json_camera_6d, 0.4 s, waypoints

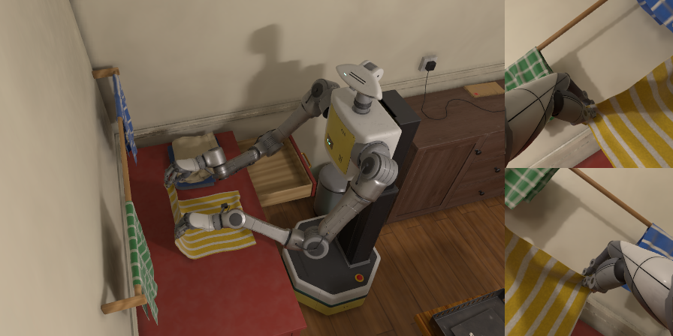R -357 67 1731, -68 68 29, -61 -30 -74, 0, tips 18 47 134, 27 55 136, 5 53 136, -11 51 131. L -287 244 1570, -73 53 42, 66 43 61, 0, tips 18 -48 134, 26 -56 136, 4 -51 135, -11 -51 132. Base. Camera 2328, 0 -68 -74
{"right": {"position": [-0.357, 0.067, 1.731], "rotation": [0.412, 0.673, -0.614, -0.609, -0.298, -0.735], "gripper": 0.000, "thumb": [0.018, 0.047, 0.134], "index": [0.027, 0.055, 0.136], "middle": [0.005, 0.053, 0.136], "ring": [-0.011, 0.051, 0.131]}, "left": {"position": [-0.287, 0.244, 1.570], "rotation": [-0.146, -0.729, 0.669, 0.663, 0.430, 0.613], "gripper": 0.000, "thumb": [0.018, -0.048, 0.134], "index": [0.026, -0.056, 0.136], "middle": [0.004, -0.051, 0.135], "ring": [-0.011, -0.051, 0.132]}, "base": [0.000, 0.000, 0.000]}

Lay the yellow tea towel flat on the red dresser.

{"right": {"position": [-0.405, 0.109, 1.774], "rotation": [0.363, 0.689, -0.627, -0.705, -0.238, -0.669], "gripper": 0.000, "thumb": [0.023, 0.085, 0.113], "index": [0.018, 0.030, 0.124], "middle": [0.005, 0.040, 0.129], "ring": [-0.011, 0.051, 0.131]}, "left": {"position": [-0.331, 0.297, 1.606], "rotation": [-0.196, -0.719, 0.667, 0.744, 0.334, 0.578], "gripper": 0.000, "thumb": [0.023, -0.085, 0.114], "index": [0.018, -0.031, 0.124], "middle": [0.005, -0.040, 0.128], "ring": [-0.011, -0.052, 0.132]}, "base": [0.000, 0.000, 0.000]}
